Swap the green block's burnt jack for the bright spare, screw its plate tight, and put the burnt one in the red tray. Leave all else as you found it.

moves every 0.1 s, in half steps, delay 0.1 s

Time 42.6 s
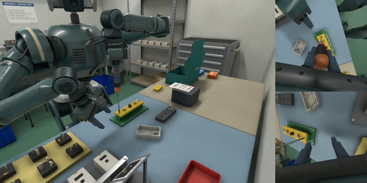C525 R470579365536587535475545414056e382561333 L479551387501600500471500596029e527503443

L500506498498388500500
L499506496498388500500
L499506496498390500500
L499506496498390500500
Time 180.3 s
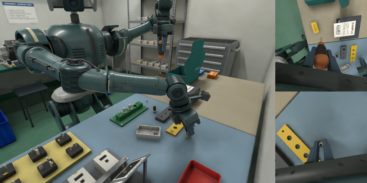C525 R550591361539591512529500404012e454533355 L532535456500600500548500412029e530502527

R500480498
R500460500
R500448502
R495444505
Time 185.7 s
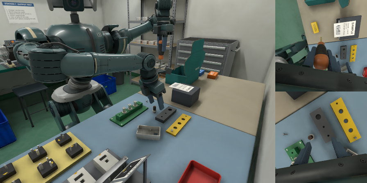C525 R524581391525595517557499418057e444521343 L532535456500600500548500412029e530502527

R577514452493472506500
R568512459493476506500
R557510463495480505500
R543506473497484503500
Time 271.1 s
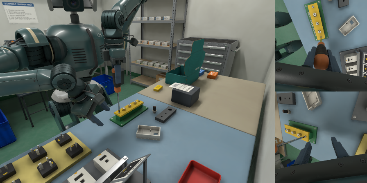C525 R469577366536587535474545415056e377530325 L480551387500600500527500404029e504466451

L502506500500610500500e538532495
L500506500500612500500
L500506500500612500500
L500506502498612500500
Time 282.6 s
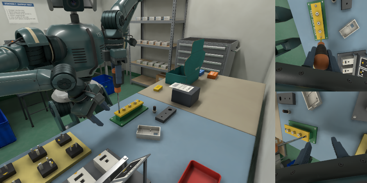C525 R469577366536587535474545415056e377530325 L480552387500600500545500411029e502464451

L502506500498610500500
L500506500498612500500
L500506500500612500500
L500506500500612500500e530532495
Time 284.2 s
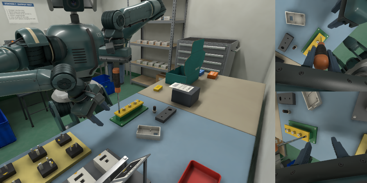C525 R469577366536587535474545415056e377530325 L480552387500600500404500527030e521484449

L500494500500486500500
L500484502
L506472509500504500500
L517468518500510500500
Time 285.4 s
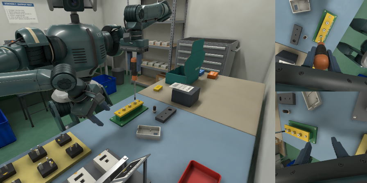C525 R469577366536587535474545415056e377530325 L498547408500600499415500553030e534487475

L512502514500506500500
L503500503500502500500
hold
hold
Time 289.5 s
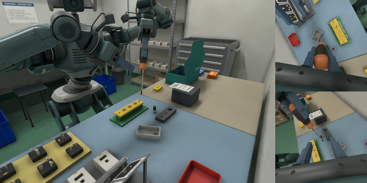C525 R492529374564559549562498421050e390524323 L506531398493590458495542591030e539496488

R523450509492478475500 L505480478481530497500
R521454509490480478500 L505480478481532497500
R516466508494484483500 L505480480481532497500
R511478503495490489500 L503480481481530497500e505516503
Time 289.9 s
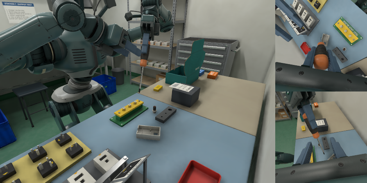C525 R497518376566552555571482432050e397524323 L506527394484584448517554582030e541500490

R504490501499496494500 L503482481481530497500e505516503
R500496500 L503482481480530495500e504516501
L503482481480530495500
L502482483483528496500
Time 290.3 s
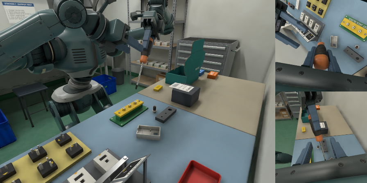C525 R498516377566550557573478435050e399524323 L507523389474577441537564567030e542504490

L501486487487520497500
L501492494491512498500
L501496498496506499500
hold
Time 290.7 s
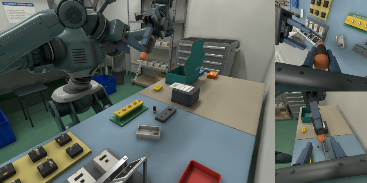C525 R498516377566550557573478435050e399524323 L508520387467572439546569556030e543507489

L500500500
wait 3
R503502503
R506504507
R511508512
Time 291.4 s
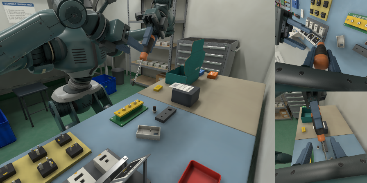C525 R498516377566550557573478435050e399524323 L508520387467572439546569556030e543507489

R516512517
R522518521
R524520521
R524518521
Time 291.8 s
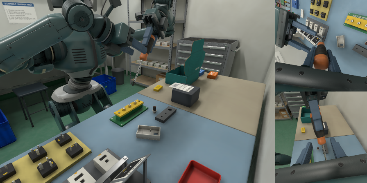C525 R501519380566550557573478435050e402525324 L508520387467572439546569556030e543507489

R523516519
R516512515
R511506510
R505502505
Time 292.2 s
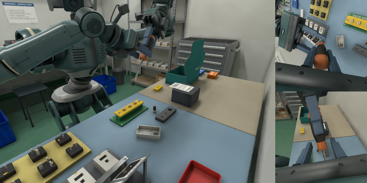C525 R506523384565550557573479435050e407526325 L508520387467572439546569556030e543507489

hold
hold
R500500498500500500460
R500502500500500500460
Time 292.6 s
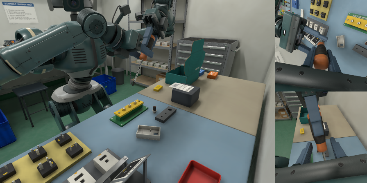C525 R507523385566550557573478435050e408526325 L508520387467572439546569556030e543507489

R500502500500500500460
R500500500498500500465
hold
R500500500500500500500
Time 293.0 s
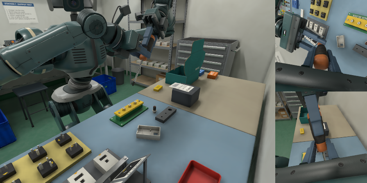C525 R507523385566550557573478435028e408526325 L508520387467572439546569556030e543507489

hold
hold
L500500500500502500516
hold
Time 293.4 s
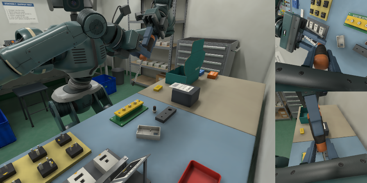C525 R507523385566550557573478435027e408526325 L508520387467572439546569556030e543507489

hold
hold
L500498500
L503492505
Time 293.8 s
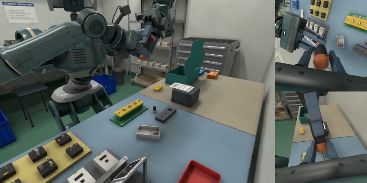C525 R507523385566550557573478435027e408526325 L508520387467572439547569555046e543507489

L506482515
L513468530
L520456538
L523448544
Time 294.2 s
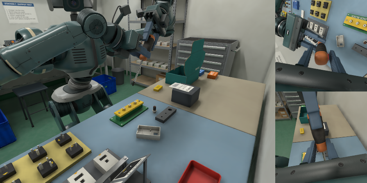C525 R507523385566550557573478435027e408526325 L509516390467572439547569555046e542507491

R500502498 L523448544
R504512493497500503500e498492499 L516462533
R512526483494502508500e509492502 L509476520
R522548466487504514500e516498504 L506490509e497492511
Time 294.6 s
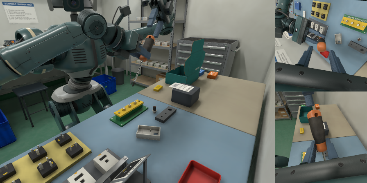C525 R507524384565550557573478435027e408525325 L514507398467572439547569556046e541505497

R532570453482504517500e524500506 Le498494509
R537582448480506519500
R538586443479508522500
R537586441477508522500
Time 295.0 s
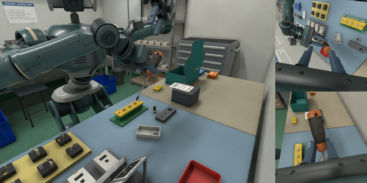C525 R514538375560564547573480435027e412525326 L515505400467572439547569556046e541504498

R537584441477506522500
R537584441477506522500
R537584441477508522500
R535582442478508520500
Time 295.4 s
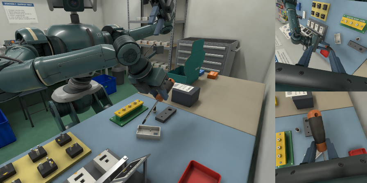C525 R522557362549581532573481435027e422526329 L515505400467572439547569556046e541504498

R534578444478506520500
R534576446480506519500
R538576452482506517500
R538574462488504511500
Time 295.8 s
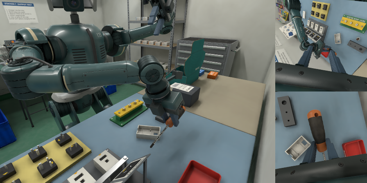C525 R529572351538590519573483434027e434528336 L515505400467572439547569556046e541504498

R536568472493502506500
R531556484
R525544492498500499500
R516534496
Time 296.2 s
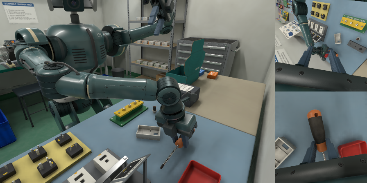C525 R537589343531594511573484433027e445533345 L515505400467572439547569556046e541504498

R506524499
R501514498
R500508500
hold
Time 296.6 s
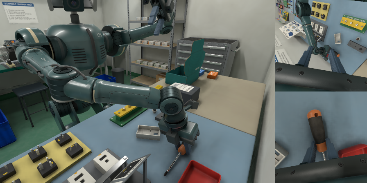C525 R539595342532594510573483434027e448536348 L515505400467572439547569556046e541504498

R500502502500500500516 L500500500
hold
hold
R499504502
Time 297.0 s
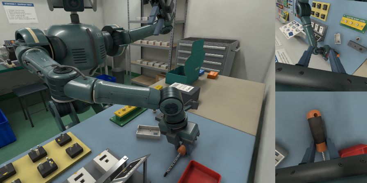C525 R540594342532594510573482434035e448536348 L515505400467572439547569556046e541504498

hold
hold
R499498502
R497488503
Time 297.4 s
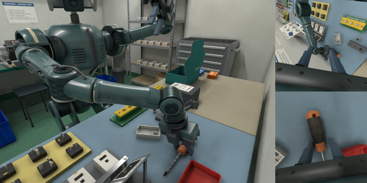C525 R540594342532594510573482434043e448536348 L515505400467572439547569556046e541504498

R495468503
R492454502
R484448504
R478450510502502500491
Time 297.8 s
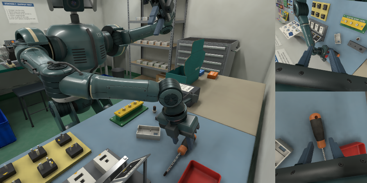C525 R539588343532594510573482434043e446533346 L515505400467572439547569556046e541504498

R475454516502504500500
R473460525502506501500
R476474545504514501500
R478488563506524501500
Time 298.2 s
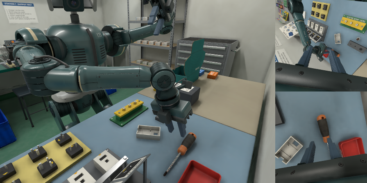C525 R533578346532594510571483431034e440528340 L515505400467572439547569556046e541504498

R479498575506530501500
R479502581508532500500
R479506583508534500500e498490499
R480506585508536500500
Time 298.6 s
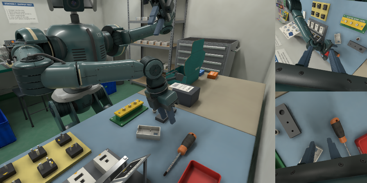C525 R528577364535593508553487416034e437526338 L515505400467572439547569556046e541504498

R480504587508534500500
R480504585510534500500
R479506583510536500500
R479506583508536500500
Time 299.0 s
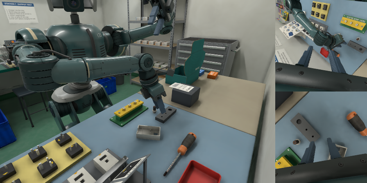C525 R524579383537593504529493405034e439525339 L515505400467572439547569556046e541504498

R481504581508532500500
R481504575508530500500
R487504555506524501500
R490502535504514501500
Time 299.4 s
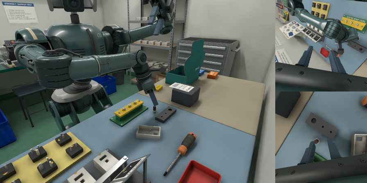C525 R520580399538593501506499400034e445525345 L515505400467572439547569556046e541504498

R496500517502506501500
R499500504500502500500
R500500500
hold
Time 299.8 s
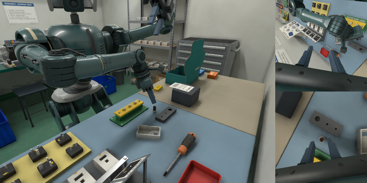C525 R519580403537593500501500400034e448525347 L515505400467572439547569556046e541504498

R500502500
R502508500
R504518499
R506530501
R506538501
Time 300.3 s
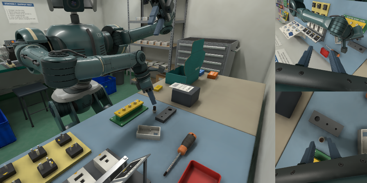C525 R519581403537593500502500400034e448526347 L515505400467572439547569556046e541504498

R506536501
R506532501
R506524501
R504514499
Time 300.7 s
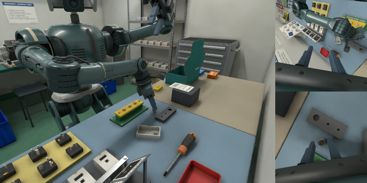C525 R521589403537593500501500400034e449531348 L515505400467572439547569556046e541504498

R500506500
hold
R500500500500500500466
hold
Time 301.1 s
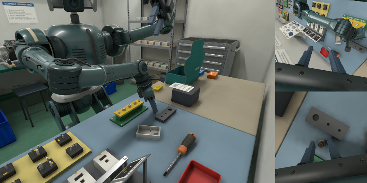C525 R521591403537593500501500400034e449532349 L515505400467572439547569556046e541504498

R500502500
hold
hold
hold
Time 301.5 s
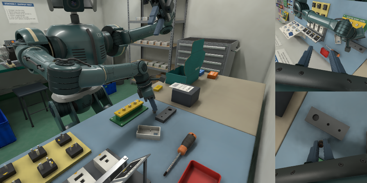C525 R521591403538593500501500400013e449532349 L515505400467572439547569556046e541504498

hold
hold
R500490500
R500476500
R501452498
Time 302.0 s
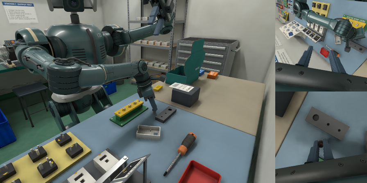C525 R521590403537593500501500400012e449531348 L515505400467572439547569556046e541504498

R502438493500502500500
R506442474500506500500
R510458450500510498500
R515480426500514498500
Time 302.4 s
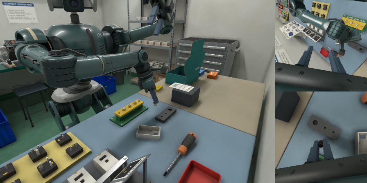C525 R522579400537593500500500400012e448526347 L515505400467572439547569556046e541504498

R519494409500516498500
R521502400499518496500e471494472
R518502399499518496500
R520502396497520497500
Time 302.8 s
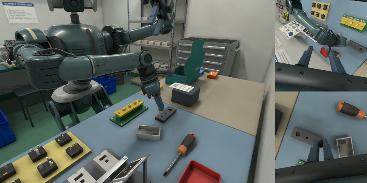C525 R526577379539592494486500401012e442524341 L515505400467572439547569556046e541504498

R520502396497520497500
R520504398499518496500
R518502399499518494500
R519502401497518495500
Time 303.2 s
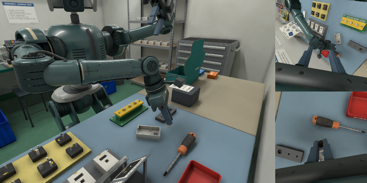C525 R530577357540591488472500404012e437525338 L515505400467572439547569556046e541504498

R518502399497520497500
R519502401499520496500
R519502401499518496500
R519502403497516497500
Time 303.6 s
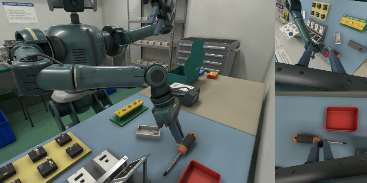C525 R534578334541589481459500409012e436526337 L515505400467572439547569556046e541504498

R517500411497516497500
R512500433499514496500
R508500459500508498500
R504500483
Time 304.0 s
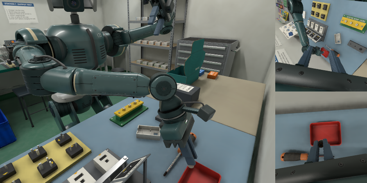C525 R537578317540589477449500414012e440527340 L515505400467572439547569556046e541504498

hold
R500500500
hold
hold
R505504497
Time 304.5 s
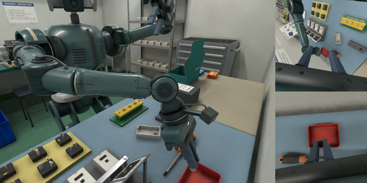C525 R537578316540588476449500414012e441528340 L515505400467572439547569556046e541504498

R511510493500500498500
R514522490
R516532490498500499500
R515538492
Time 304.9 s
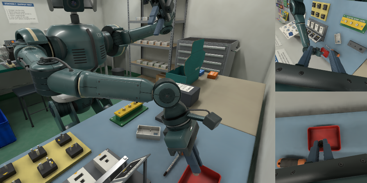C525 R540581314541588476449500414012e443529342 L515505400467572439547569556046e541504498

R507540496
R501534498
R500522500500500498500
R500514500
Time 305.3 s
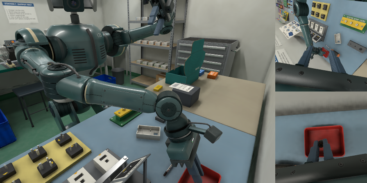C525 R541589314541588475449500414012e446533346 L515505400467572439547569556046e541504498

hold
R500506500
R500506500500500502514
hold
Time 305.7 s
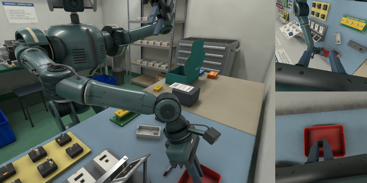C525 R541590314542587475449500414013e446534346 L515505400467572439547569556046e541504498

R500506500
hold
hold
hold
